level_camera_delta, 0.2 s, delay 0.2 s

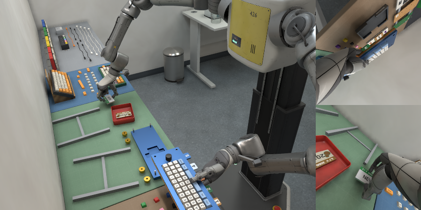R -331 822 1270, 0 100 0, -88 0 -48, 25, tips 15 21 122, 17 78 123, 7 47 70, -11 45 62. L 68 670 595, -81 -50 -32, 46 -87 19, 32, tips 26 -86 118, 33 -130 124, 6 -139 131, -21 -131 126. Base. Camera 854, -4 57 82, 100 7 0

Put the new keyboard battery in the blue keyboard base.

R514468478500501500485t500504499i500495499m500500500r500500500 L500498500500500501485t505480479i498522508m500500500r502508503 B500500500
